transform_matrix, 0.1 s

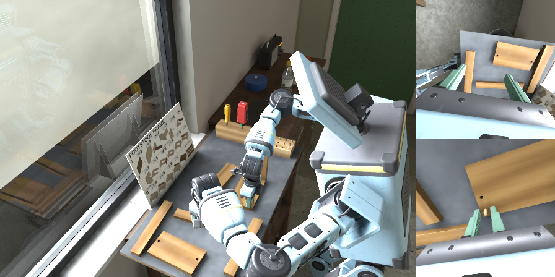R 389 59 885, 1 0 -100, -1 -100 0, 22. L 413 389 1073, 0 1 -100, 100 -10 0, 87. Base. Camera 37 1062 2078, 37 -69 -62, -89 -45 -4
right matrix: 1.000 -0.006 0.007 0.389 -0.006 -1.000 0.000 0.059 0.007 0.000 -1.000 0.885; gripper: 0.022
left matrix: 0.099 0.995 -0.002 0.413 0.995 -0.099 0.013 0.389 0.012 -0.003 -1.000 1.073; gripper: 0.087
base: 0.000 0.000 0.000

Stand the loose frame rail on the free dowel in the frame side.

right matrix: 1.000 -0.006 0.007 0.389 -0.006 -1.000 0.000 0.059 0.007 0.000 -1.000 0.886
left matrix: 0.099 0.995 -0.002 0.413 0.995 -0.099 0.013 0.387 0.013 -0.004 -1.000 1.072
